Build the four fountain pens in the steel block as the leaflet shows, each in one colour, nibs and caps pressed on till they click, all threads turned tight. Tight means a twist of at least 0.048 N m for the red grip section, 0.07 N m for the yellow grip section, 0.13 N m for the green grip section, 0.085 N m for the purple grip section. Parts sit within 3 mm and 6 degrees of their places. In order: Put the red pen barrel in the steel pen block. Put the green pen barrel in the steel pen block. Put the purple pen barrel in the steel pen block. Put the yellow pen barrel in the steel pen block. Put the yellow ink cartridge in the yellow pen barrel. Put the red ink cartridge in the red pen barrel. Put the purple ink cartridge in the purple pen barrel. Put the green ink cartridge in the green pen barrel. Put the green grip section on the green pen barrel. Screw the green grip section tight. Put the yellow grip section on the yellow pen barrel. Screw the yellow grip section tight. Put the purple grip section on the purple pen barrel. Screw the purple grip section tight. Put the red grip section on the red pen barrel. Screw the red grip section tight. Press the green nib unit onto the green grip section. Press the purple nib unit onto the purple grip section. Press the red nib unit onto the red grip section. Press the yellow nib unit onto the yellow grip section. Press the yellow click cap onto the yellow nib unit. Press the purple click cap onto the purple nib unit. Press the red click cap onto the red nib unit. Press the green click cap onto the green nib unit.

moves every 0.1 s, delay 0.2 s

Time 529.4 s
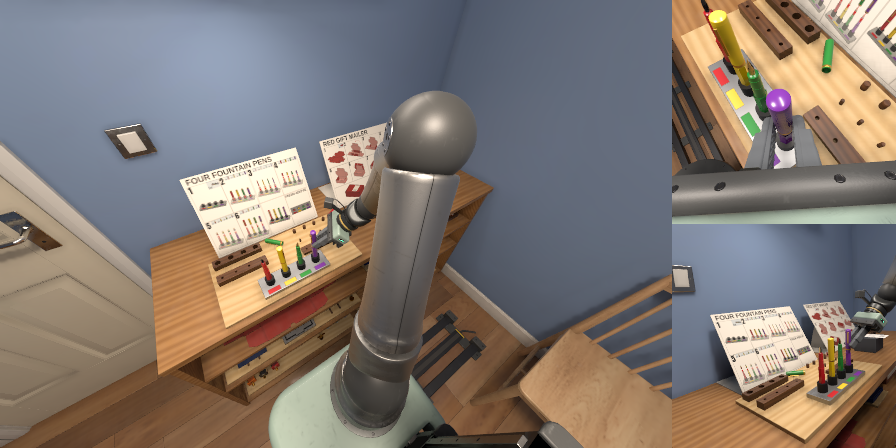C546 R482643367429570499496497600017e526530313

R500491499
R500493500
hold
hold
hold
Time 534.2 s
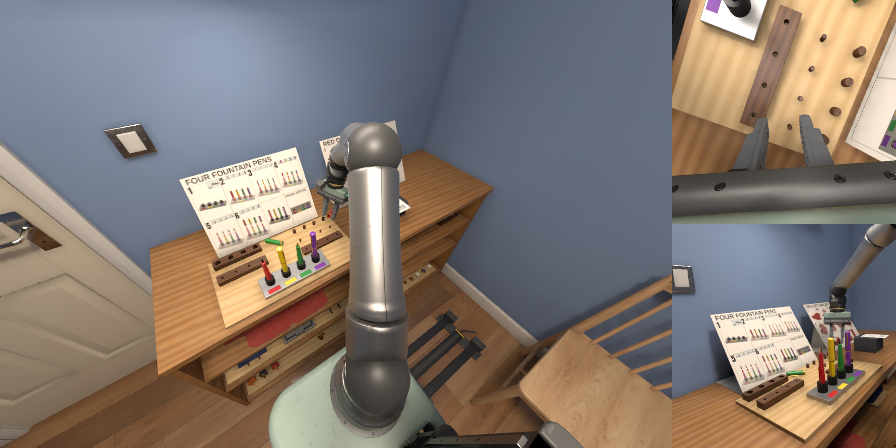C546 R493651409487597479411498546031e513554344

R503524538
R501520523
R500512510
hold
hold
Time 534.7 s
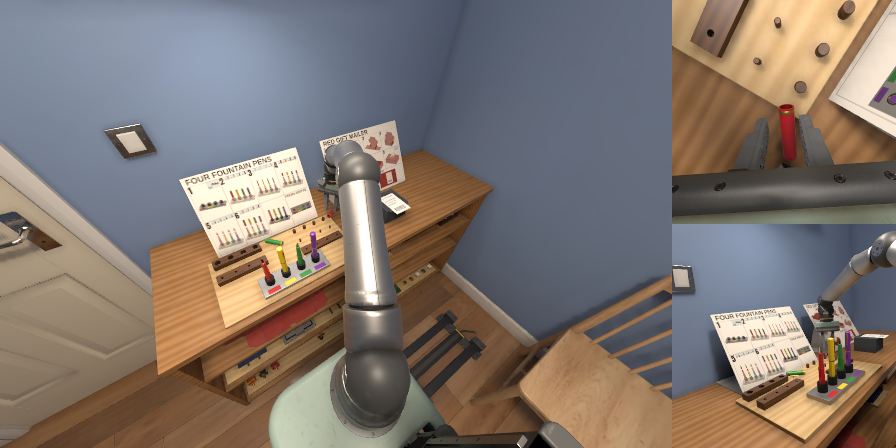C546 R494662428492598481407500538031e512571356

hold
R500507500
R499513500501500499500
R499514499
R499511499
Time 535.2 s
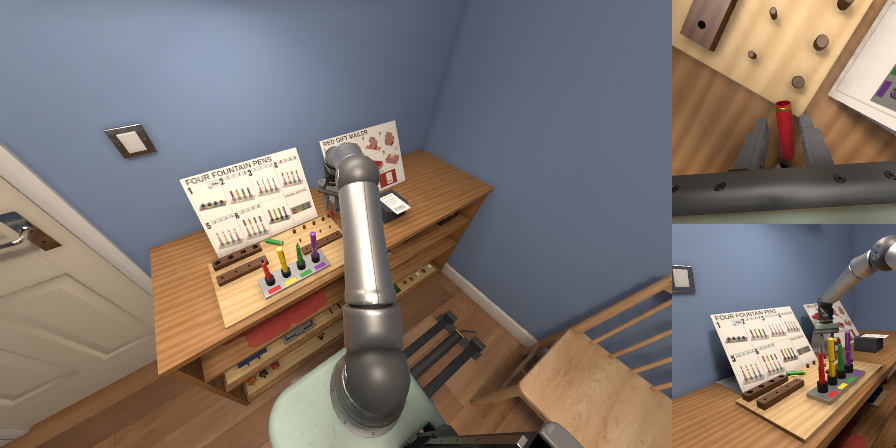C546 R494665429492598482407500538031e511573357

R500507499
hold
hold
R500500501500500500491
hold
